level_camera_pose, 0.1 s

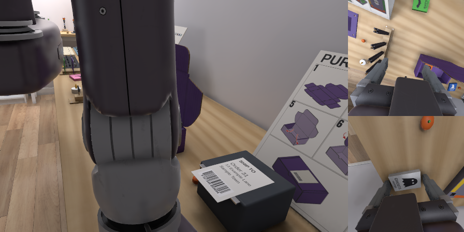R -6 301 125, 9 98 -18, 88 0 47, 88. L -126 91 773, 10 99 6, 60 -2 -80, 94. Base. Camera 318, 3 40 91, 100 -6 0
R499575281509598482588500547088 L468523443510599506560498420094 B500500500

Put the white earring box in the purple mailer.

R499575281509598482588500547085
